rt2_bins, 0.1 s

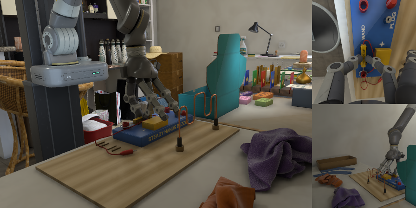R 562 8 869, 7 0 -100, 100 6 7, 5, tips 0 -16 175, 30 119 162, 0 12 177, -30 119 162. Base. Camera 1173 -512 1098, -70 67 -25, 69 72 -3

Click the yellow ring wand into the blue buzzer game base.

0 128 128 128 128 128 128 255 128 126 130 128 126 130 128 131 131 128 126 130 128 128 128
